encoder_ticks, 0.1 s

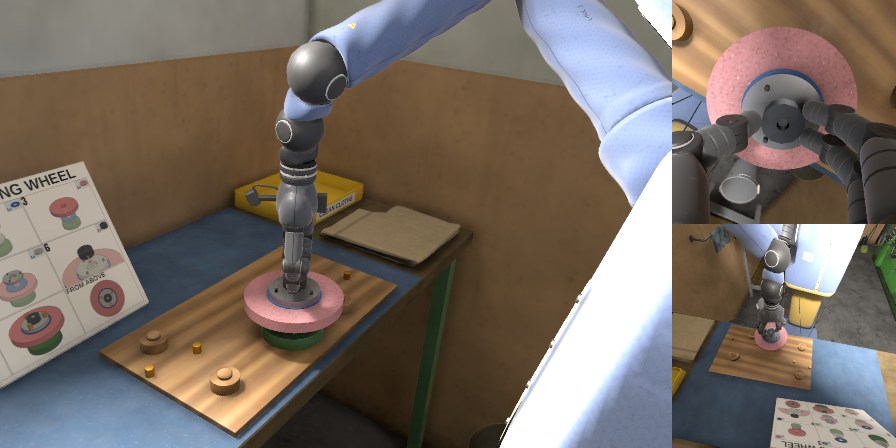R joints 128 29 -125 123 -62 19 -130, 633 -120 140, 1 -2 -100, 63 -77 2, 38, tips 0 -34 177, 15 27 178, -15 27 178. Torso joints 641. Base. Camera 55 511 632, 56 -71 -42, -76 -64 7
3504,2373,630,3447,1347,2268,566,38,0,-34,177,15,27,178,-15,27,178,641,0,0,2048

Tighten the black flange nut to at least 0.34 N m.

3499,2376,636,3446,1341,2268,632,20,0,-21,174,15,20,176,-15,22,176,641,0,0,2048
